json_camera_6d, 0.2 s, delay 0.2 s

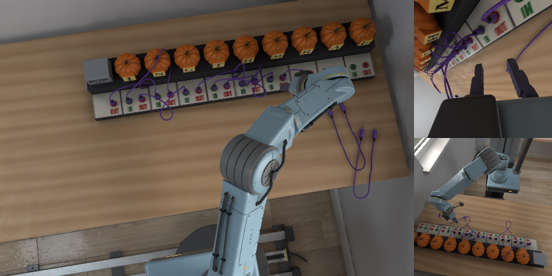R 225 -142 1117, -41 -9 91, 85 33 42, 39. Base. Camera 1200, 0 -15 -99
{"arm": {"position": [0.225, -0.142, 1.117], "rotation": [0.338, -0.939, 0.064, 0.847, 0.333, 0.415], "gripper": 0.039}, "base": [0.000, 0.000, 0.000]}

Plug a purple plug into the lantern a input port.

{"arm": {"position": [0.214, -0.139, 1.123], "rotation": [0.477, -0.675, 0.562, 0.738, 0.655, 0.161], "gripper": 0.046}, "base": [0.000, 0.000, 0.000]}
